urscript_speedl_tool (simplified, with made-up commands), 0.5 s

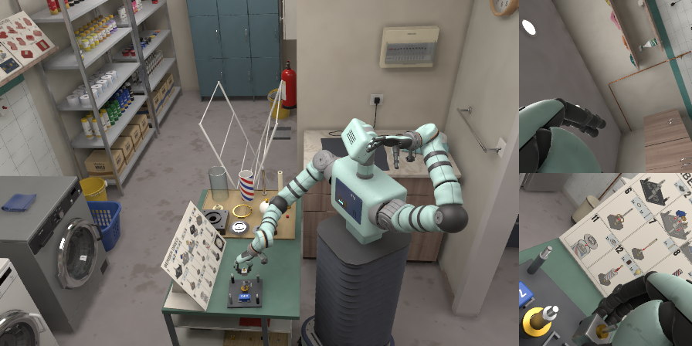R -144 1374 1228, 1 100 1, -100 1 1, 21, tips 13 22 104, 20 56 105, 6 56 105. L 348 710 1075, -51 21 -84, 81 44 -38, 81, tips 13 10 103, 18 -89 104, 3 -90 105. Base. Camera 2340, -3 57 82, 100 6 0

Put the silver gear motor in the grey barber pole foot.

right: speedl(in_tool([-0.003, 0.003, 0.101, 0.00, -0.03, 0.00]), a=5)
right: rq_move(236)
right: set_thumb([0.000, 0.000, 0.000])
right: set_index([0.000, 0.000, 0.000])
right: set_middle([0.000, 0.000, 0.000])
left: speedl(in_tool([0.000, 0.000, 0.000, 0.00, 0.00, 0.00]), a=5)
left: rq_move(0)
left: set_thumb([0.000, 0.000, 0.000])
left: set_index([0.000, 0.000, 0.000])
left: set_middle([0.000, 0.000, 0.000])
set_base([0.000, 0.000, 0.000])
